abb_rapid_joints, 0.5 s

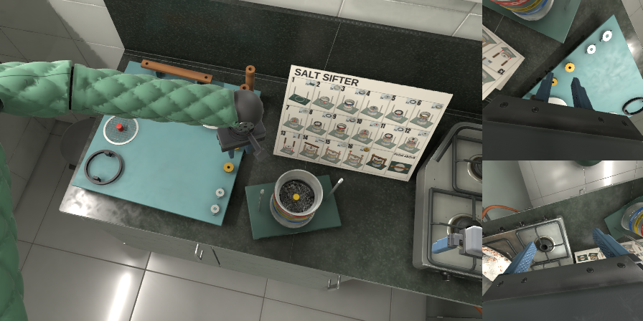R joints 102 82 -102 131 -89 89 -131, 548 -424 304, 0 0 -100, 0 100 0, 110. L joints 100 34 -117 108 93 -70 103, 719 101 172, -4 4 -100, -54 84 5, 36. Torso joints 799. Camera 333 3 1088, 37 9 -93, 24 -97 0
T_ROB_R: MoveAbsJ [101.9,81.9,-101.6,131.1,-88.9,89.0,-130.9], vmax, fine, tool0;
T_ROB_R: g_MoveTo 110.0;
T_ROB_L: MoveAbsJ [100.2,34.5,-116.6,107.6,93.2,-70.1,103.1], vmax, fine, tool0;
T_ROB_L: g_MoveTo 35.6;
Set_torso [798.9];

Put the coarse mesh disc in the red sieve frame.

T_ROB_R: MoveAbsJ [101.8,81.9,-101.6,130.9,-89.0,88.8,-131.1], vmax, fine, tool0;
T_ROB_L: MoveAbsJ [100.6,45.2,-119.3,107.7,91.2,-69.2,82.5], vmax, fine, tool0;
Set_torso [800.2];
